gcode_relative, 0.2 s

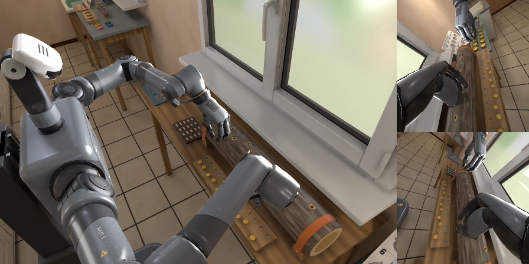R 487 -310 1109, -1 0 -100, 40 91 0, 9, tips 17 33 123, 25 59 124, 6 60 124, -13 40 66. L 504 -39 1133, 0 1 -100, -46 89 1, 10, tips 17 -33 123, 25 -59 124, 6 -60 124, -13 -40 66. Base. Camera 197 -682 1802, 26 69 -67, 90 -43 -10

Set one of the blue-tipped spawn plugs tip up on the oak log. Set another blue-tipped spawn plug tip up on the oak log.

T1 G91 G1 X0.8 Y2.3 Z-35.0 A0.0 B0.0 C7.7 S13.5
T1 M100 (thumb) -1.0 -5.8 2.8
T1 M100 (index) -0.2 4.2 1.6
T1 M100 (middle) 0.0 3.5 1.6
T1 M100 (ring) 0.0 -0.2 1.3
T2 G91 G1 X-9.0 Y-16.6 Z-35.5 A0.2 B0.4 C-7.3 S3.5
T2 M100 (thumb) 0.1 3.6 0.9
T2 M100 (index) -0.1 -2.5 1.0
T2 M100 (middle) 0.0 -1.5 1.0
T2 M100 (ring) 0.0 0.0 0.8
